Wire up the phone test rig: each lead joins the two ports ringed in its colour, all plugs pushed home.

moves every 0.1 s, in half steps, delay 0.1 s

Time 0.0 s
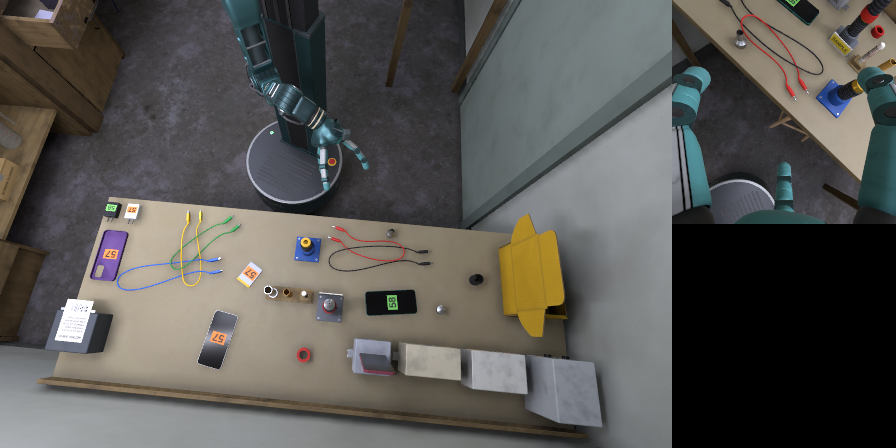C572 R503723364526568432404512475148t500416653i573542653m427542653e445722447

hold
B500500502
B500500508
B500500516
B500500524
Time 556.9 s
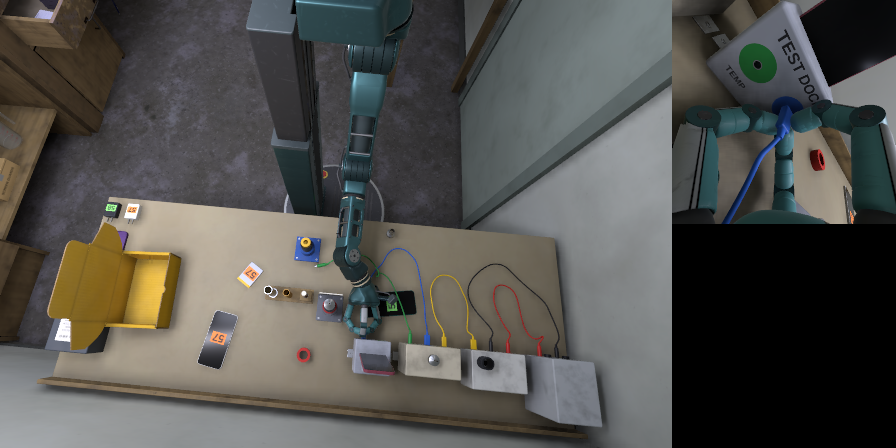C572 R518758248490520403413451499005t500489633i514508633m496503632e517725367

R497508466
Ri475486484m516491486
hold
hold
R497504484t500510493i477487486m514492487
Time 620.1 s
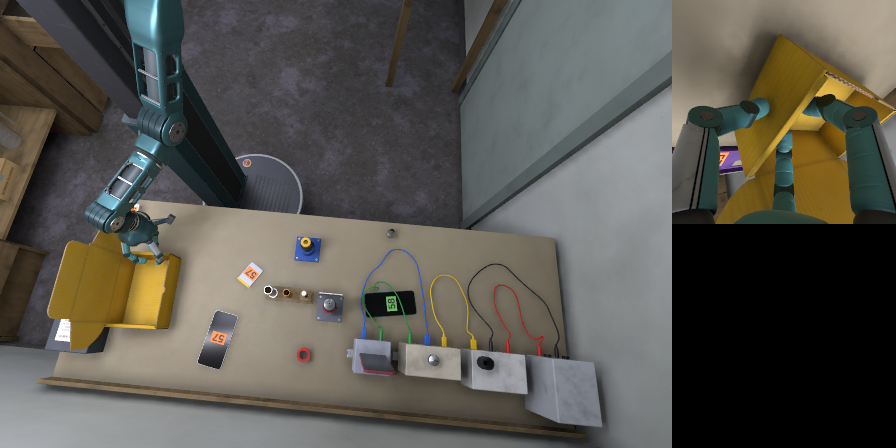C572 R360751309497588452495452413033t500475652i523513653m480511653e393682378

Rt500505500i496497500m505497500
Rt500505500i495497500m505497500
Rt500505500i495497500m505497500
Rt500500499i495497500m506497499
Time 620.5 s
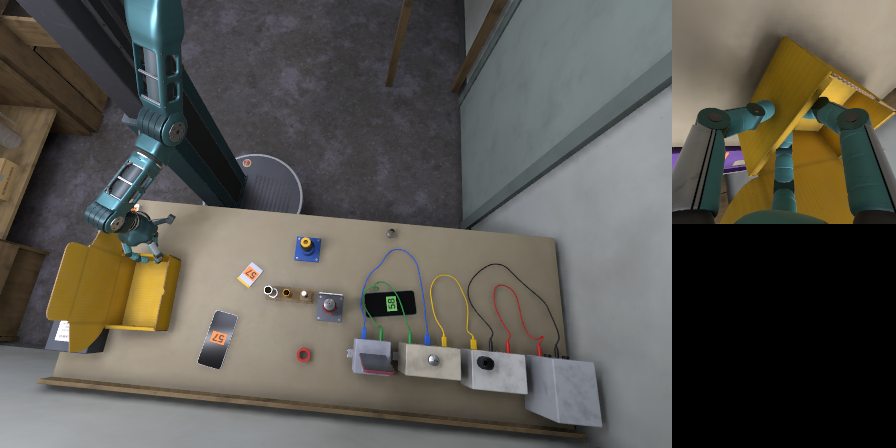C572 R360751309497588452495452413021t500481653i518510653m486508653e393682378

Ri495497500m507496499
Rt500500499i495497499
Ri495497500m507496499
Rt500501500i495497500m502499499
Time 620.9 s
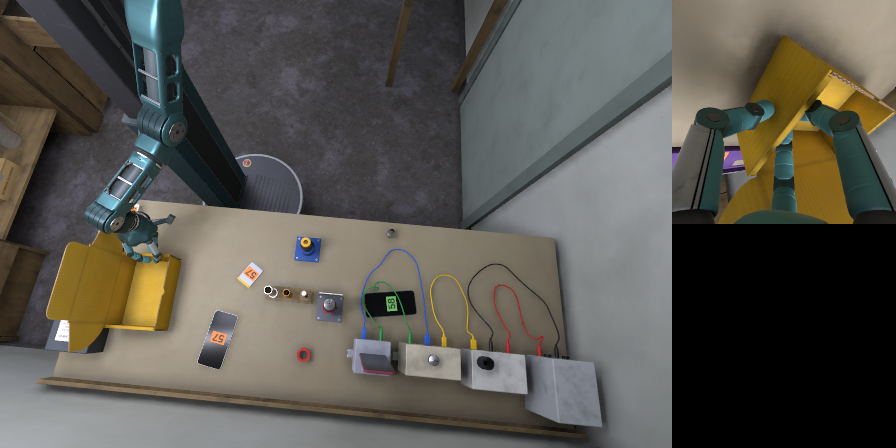C572 R360751308497588452495452413015t500479652i513507653m490506654e393682378

Ri494497500
Rt500501500i493496499
Rt500503499i496498497m505497497
Rt500506497i492496494m509495495
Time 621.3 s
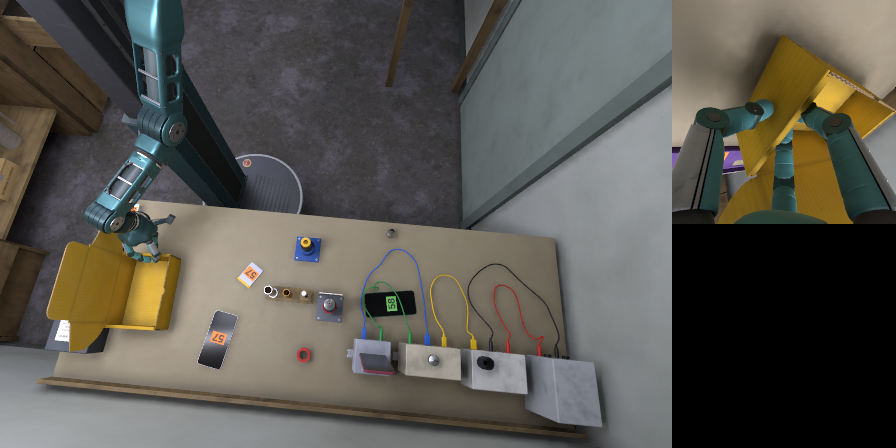C572 R360751309497588452495452412012t500479653i509505654m490506654e393682378

Rt500509496i489494492m513493493
Ri490494494
Ri491495495m510494495
R500498500m509495495
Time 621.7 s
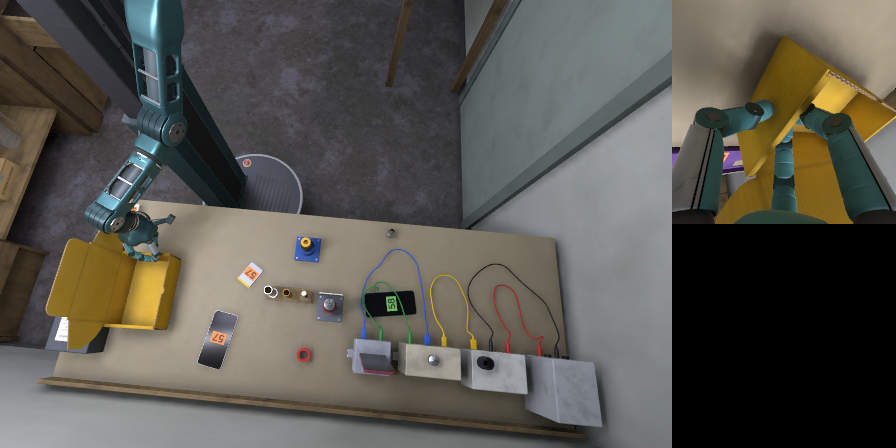C572 R360751309497588452495452412008t500479652i507504652m494504652e393682378

R500492500
R500486500
R500478500
R500474500
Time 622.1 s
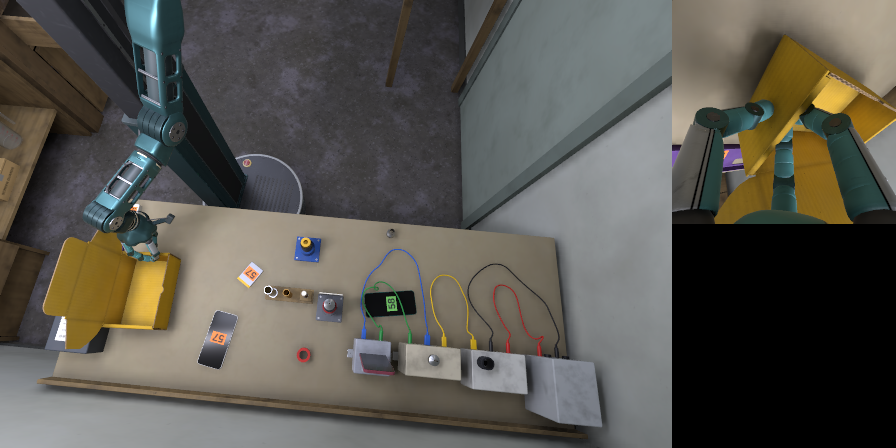C572 R360750309497588452495452412008t500479652i507504652m494504652e393682378

R500474500
R500478500
R500488500i493494496m509494495
hold
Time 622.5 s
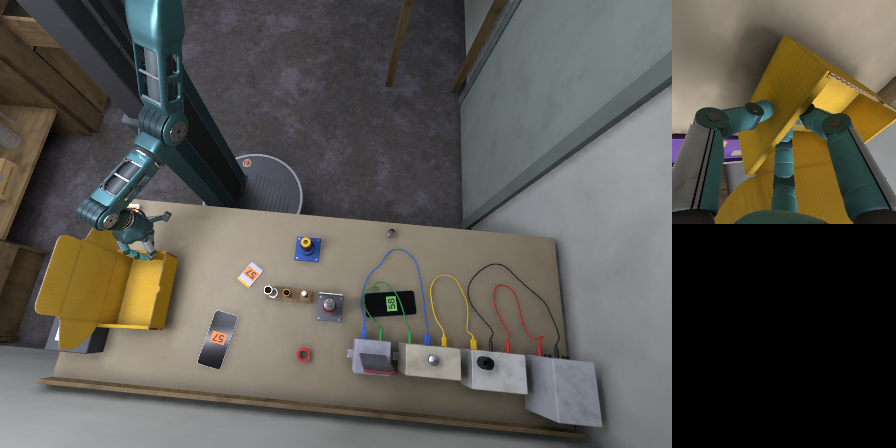C572 R360745309497588452495452412008t500479652i507504652m494504652e393682378

Ri493494496
R500498500i493494495m509494494
R500498500498500500500i493494495m509494494
R500494500494500502500i493494495m509494494
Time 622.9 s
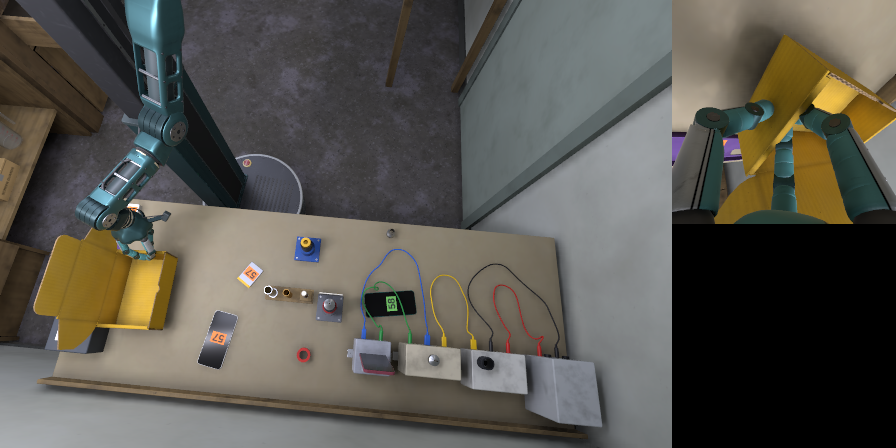C572 R360744309497588452495452412008t500479652i507504652m494504653e393682378

R502486502490500504500i493494496
R506474506484500509500i493494496m509494495
R512464514480498513500i494494496m509494495
R531460531476496513500i493494495m509494494
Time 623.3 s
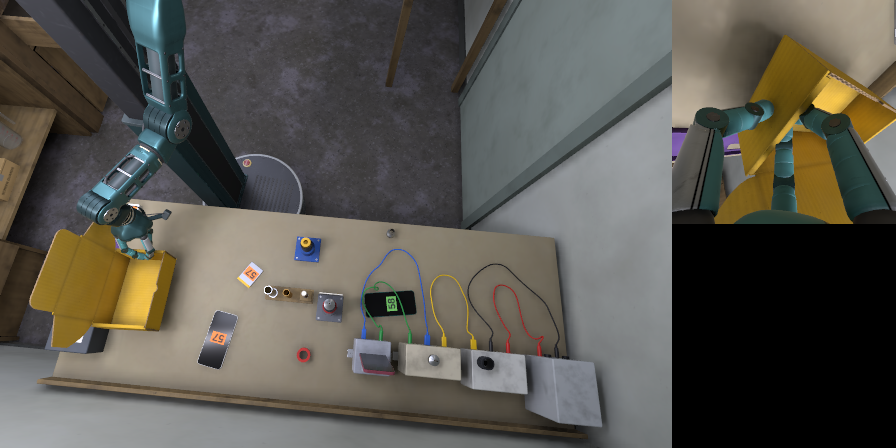C572 R360741309494584446496446416008t500479652i507504652m494504652e395685383

R548462548474494513500i494493496m509493494
R556464558476492511500i494493496m509493494
R558464560478490509500t500509497i494493496m509493494
R558468558482490507500i494493495m509493494
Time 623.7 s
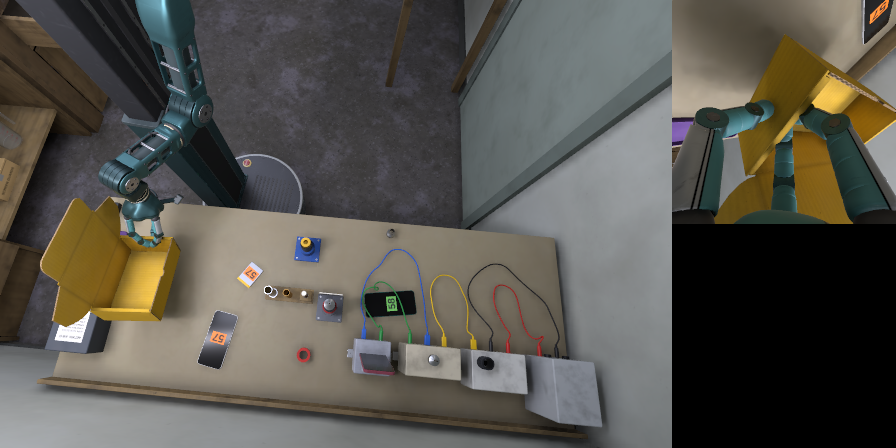C572 R369733317490573433505433426008t500479652i507504652m494504652e406692400

R558470558484490507500i494493495m509493494
R558472558486490504500i494493495m509493494
R558472558488488502500i494493496m508493494
R558470558492488502500i491495495m509493494
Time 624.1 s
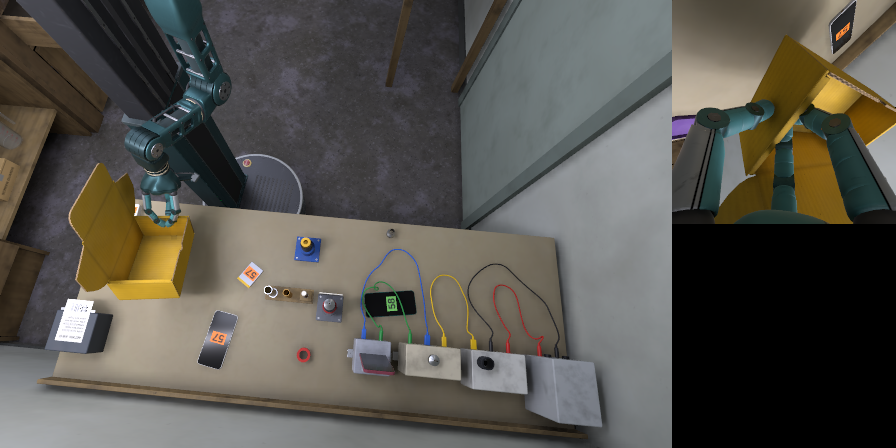C572 R382726330492565424513425435007t500480653i507504652m494504652e416694420

R558470558492488502500m508493494
R552474552494488502500m508493494
R546478544496488500500
R533484533496490500500
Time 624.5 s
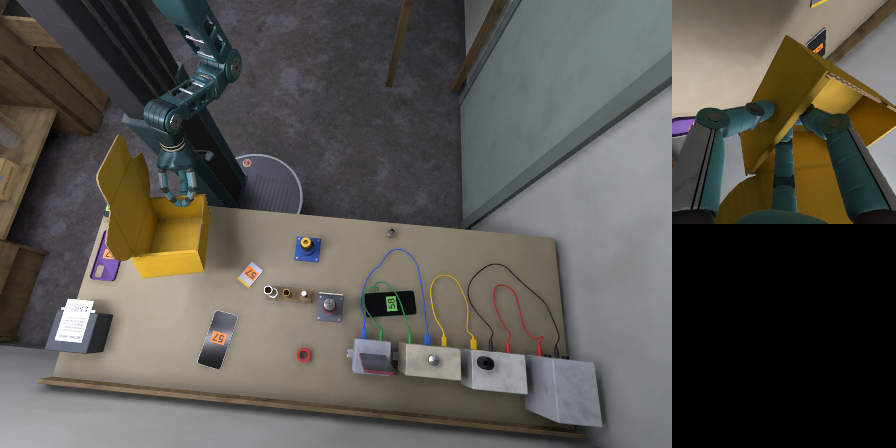C572 R394719342498560420520422440007t500480653i507504652m494504652e422691436

R521490519498494500500
R508494510
R502498502
hold
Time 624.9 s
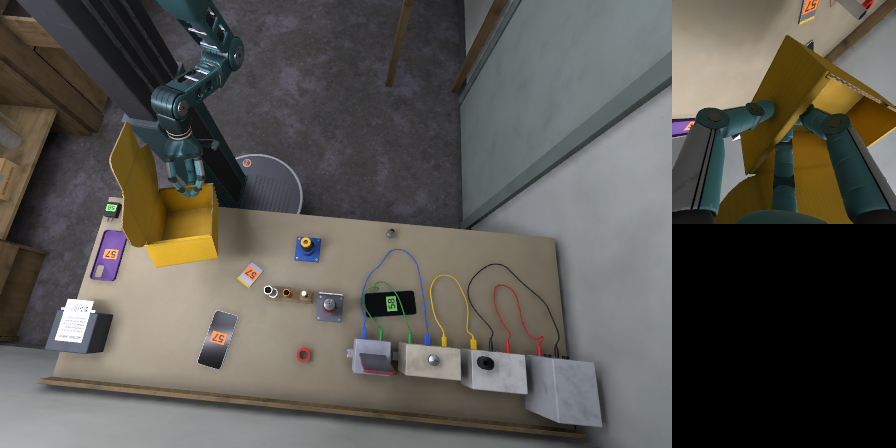C572 R399717348501559420523422442007t500480653i507504652m494504652e424689443

hold
hold
B503500500
B509500501
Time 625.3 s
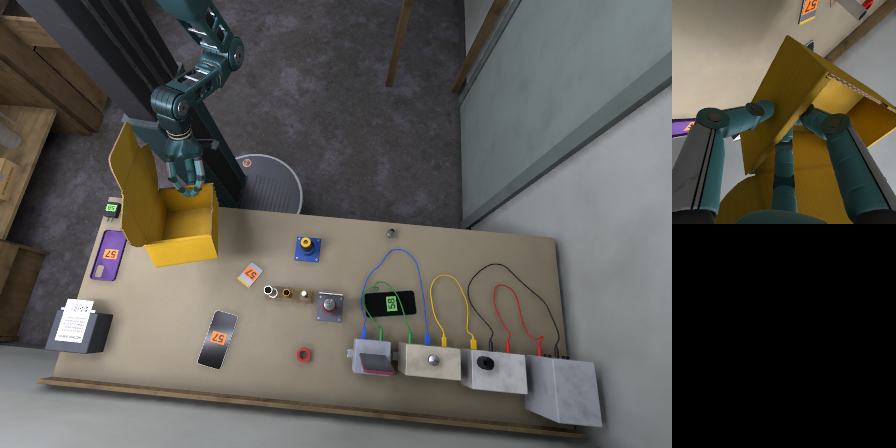C572 R399717347502560420523422442007t500480653i507504652m494504652e424689443

B517500503
B524500504
B531500505
B537500506
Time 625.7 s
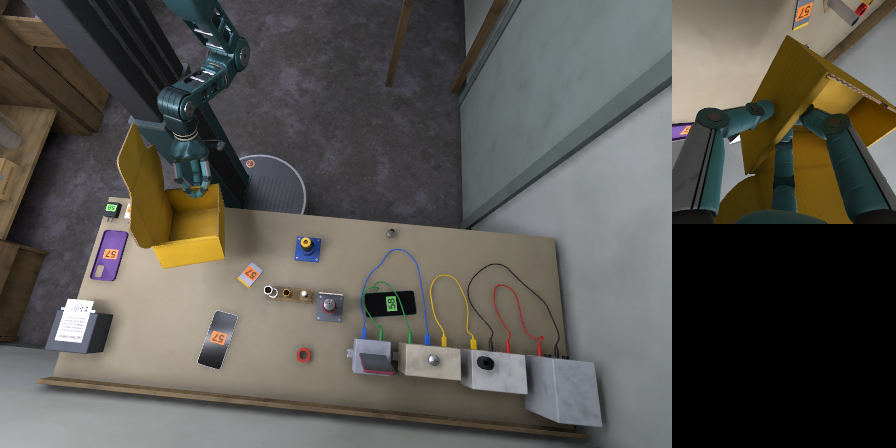C572 R405717346502560420523422443007t500480653i507504652m494504652e430689441

B542500507
B547500507
B553500508
B558501509
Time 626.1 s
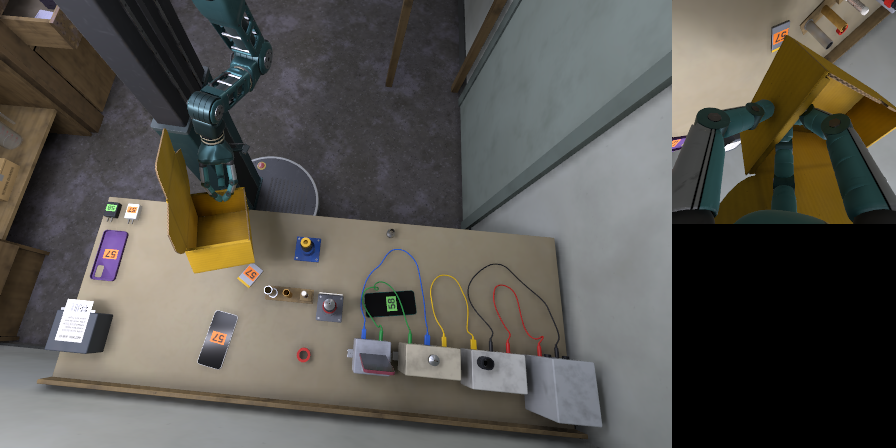C572 R424717343503560420524422443007t500480653i507504652m494504652e447689439

B562501509
B565501508
B568500508
B570501509
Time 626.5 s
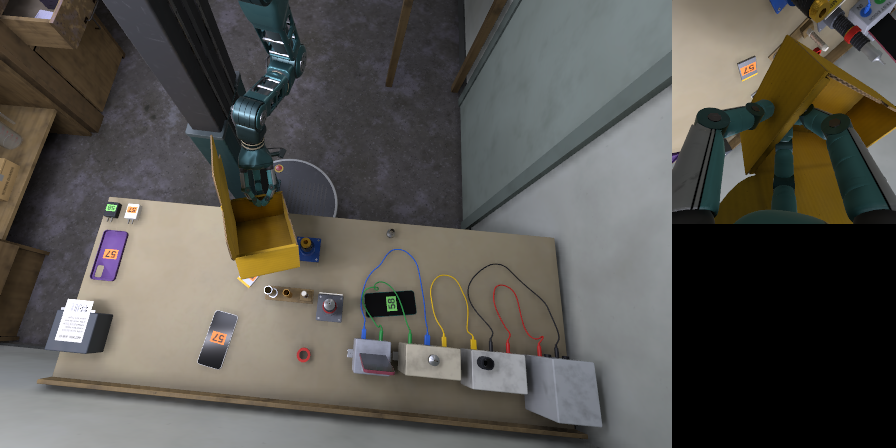C572 R453717339506560420526422444007t500480653i507504652m494504652e472689436

B572501511
B573501510
B574501509
B573501510
